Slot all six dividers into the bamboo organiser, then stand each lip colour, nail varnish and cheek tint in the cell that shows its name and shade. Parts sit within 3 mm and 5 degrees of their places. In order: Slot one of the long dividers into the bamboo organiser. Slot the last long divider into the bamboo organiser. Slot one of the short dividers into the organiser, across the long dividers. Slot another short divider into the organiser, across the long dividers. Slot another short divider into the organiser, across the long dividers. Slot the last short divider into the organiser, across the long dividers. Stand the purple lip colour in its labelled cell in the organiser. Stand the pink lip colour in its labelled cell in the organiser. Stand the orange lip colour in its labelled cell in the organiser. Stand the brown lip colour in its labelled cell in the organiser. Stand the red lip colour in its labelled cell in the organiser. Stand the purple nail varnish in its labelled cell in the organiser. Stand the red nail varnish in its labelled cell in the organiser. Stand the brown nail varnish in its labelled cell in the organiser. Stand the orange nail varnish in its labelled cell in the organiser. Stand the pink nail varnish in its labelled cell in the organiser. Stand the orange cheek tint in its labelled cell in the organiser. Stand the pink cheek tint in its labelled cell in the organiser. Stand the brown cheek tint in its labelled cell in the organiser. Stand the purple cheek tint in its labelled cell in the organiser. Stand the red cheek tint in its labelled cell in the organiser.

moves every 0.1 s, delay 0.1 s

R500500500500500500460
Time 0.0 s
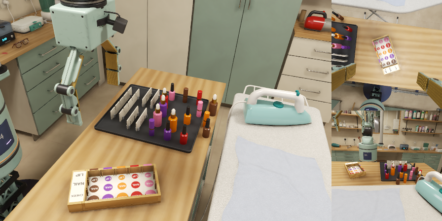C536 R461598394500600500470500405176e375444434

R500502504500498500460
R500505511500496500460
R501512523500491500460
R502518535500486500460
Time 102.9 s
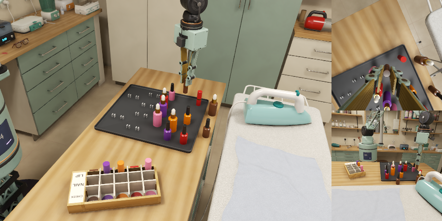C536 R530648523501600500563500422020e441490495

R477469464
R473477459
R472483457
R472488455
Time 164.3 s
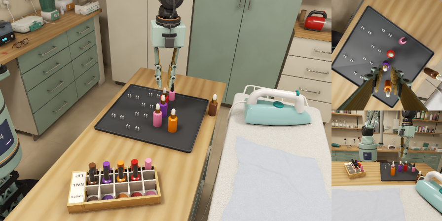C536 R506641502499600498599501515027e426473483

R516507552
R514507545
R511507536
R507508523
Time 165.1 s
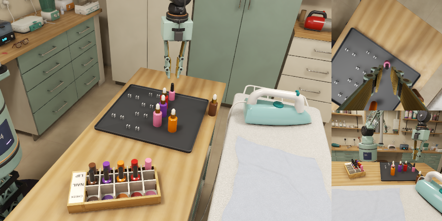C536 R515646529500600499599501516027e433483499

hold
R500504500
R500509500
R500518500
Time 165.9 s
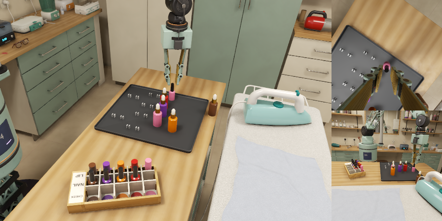C536 R515656529500600500599500515027e437488500

R500512500
R501507500
hold
R500501500
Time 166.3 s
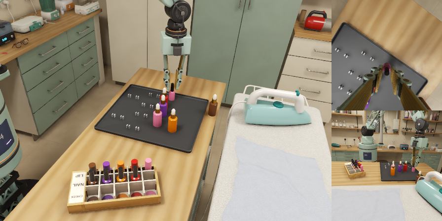C536 R515661529500600500599500515027e439491501

R499500500500500500483
R500500500
hold
hold
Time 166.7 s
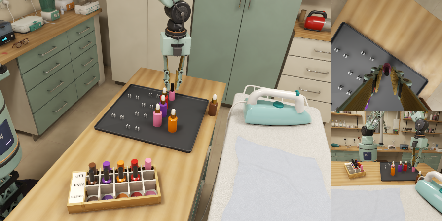C536 R515662529500600500599500515026e439491501

hold
hold
R500500500500500500494
R500500500500500500504
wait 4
R500492500
R500483500
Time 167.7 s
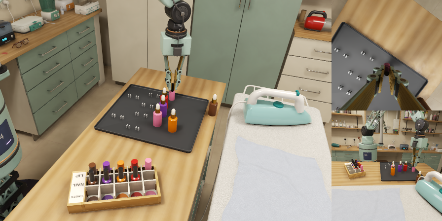C536 R515661529500600500599500515014e439491501

R500467500
R500456498
R498449491
R497449482
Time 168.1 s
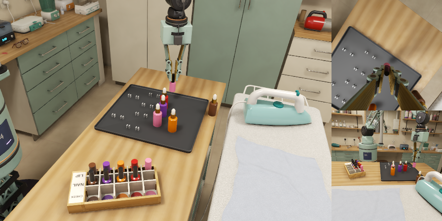C536 R515646529501600500599499516014e434484499

R495455470
R494463459
R493473451
R492481447
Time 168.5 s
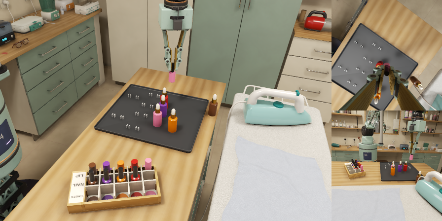C536 R513630517501600501599499516014e424472489

R492488445
R492492443
R492496442
R491499442
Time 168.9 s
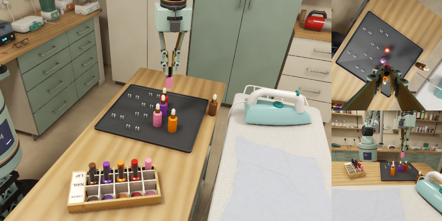C536 R509623492500600502599499516014e418466476

R492501442
R491503443
R492505442
R491505442
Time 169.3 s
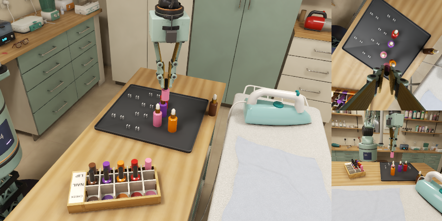C536 R506624467500600502599500516014e416463464

R492504442
R491504443
R491504443
R492504443
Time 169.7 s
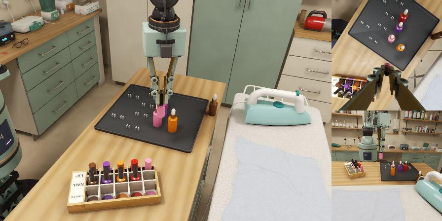C536 R502625443500600502599500516014e414462451

R492504442
R492505442
R492506443
R492506445
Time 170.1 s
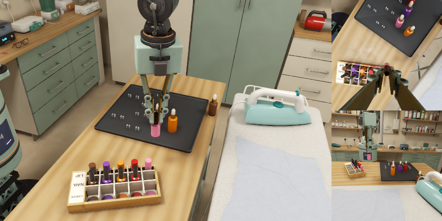C536 R498627419500600502599500516014e413462439

R493506452
R495506461
R497508476
R499509488
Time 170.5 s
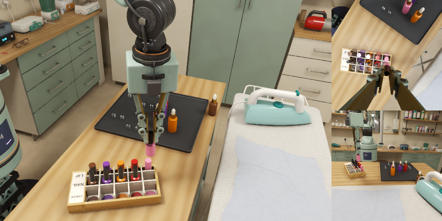C536 R495629401500600502599500515014e413464428

R500507496
hold
hold
hold
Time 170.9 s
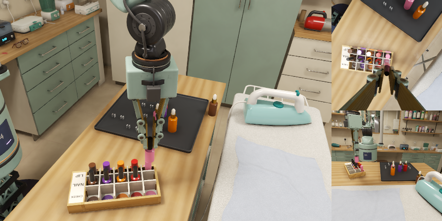C536 R495631399500600500599500516014e414465427

R500506500
R500513500
R500526500
R500535500
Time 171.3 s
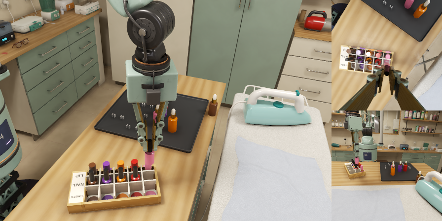C536 R495635399500600500599500516014e416466426

R500539500
R500535500
R500530500
R500527500
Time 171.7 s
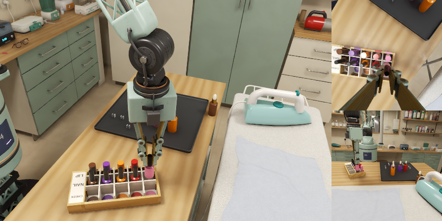C536 R495651399499600500599501515014e424473423

R500522500
R500518500
R500510500
R499504500500500500510
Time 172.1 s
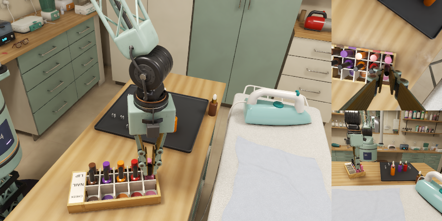C536 R495660399500600500599500515014e430479421

R499501500500500500508
hold
hold
hold
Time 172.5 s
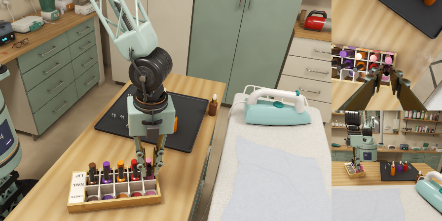C536 R495660399500600500599500515023e430479421

hold
R500492500
R500483501
R500470502
R502461505500500500509
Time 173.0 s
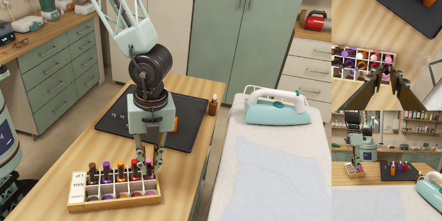C536 R495658399500600500599500515023e428477422

R505458517
R509462532
R513476544
R514488551
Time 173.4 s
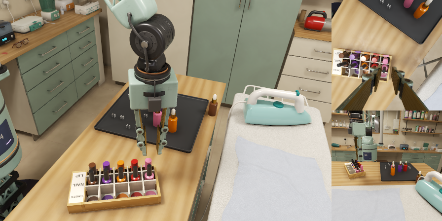C536 R497640406500600500599500515032e420469429

R514497554
R515502555
R515505553
R515507553
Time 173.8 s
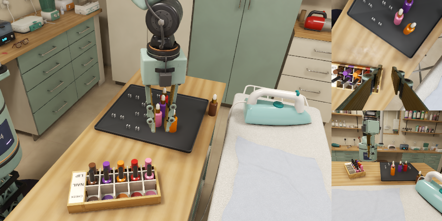C536 R503637428500600499599501515032e422468442

R514507554
R514508554
R515509553
R514508551
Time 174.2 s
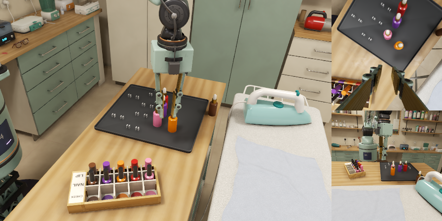C536 R509640450499600499599501515032e427471454

R512508544
R509509535
R506509520
R503509509
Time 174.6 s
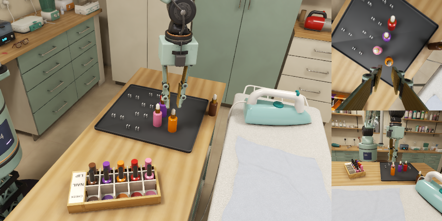C536 R514643469499600499599501515032e432475465

R501506502
hold
hold
R500500500
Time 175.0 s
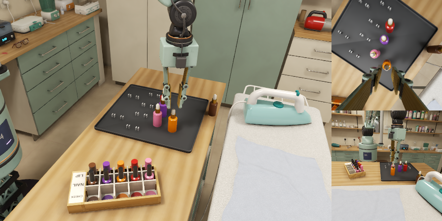C536 R515646471499600500599501515032e433477466

R500502500
R500506500
R500513500
R500522501
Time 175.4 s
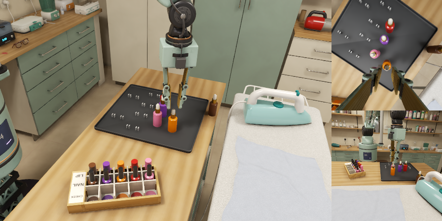C536 R515647471500600500599500515032e434477465

R500527501
R500524500
R500517500
R500508500
